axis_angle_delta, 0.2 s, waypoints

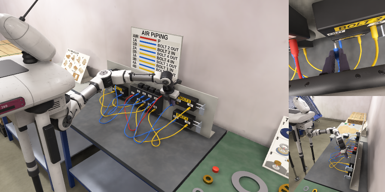R 868 -245 1057, 42 0 -91, -1 -100 0, 12. Base. Camera -150 -853 1705, 69 57 -46, 65 -76 4

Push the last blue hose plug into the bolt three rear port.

position: 1.8 -1.0 -0.4; gripper: 0.0
base: 0.0 0.0 0.0
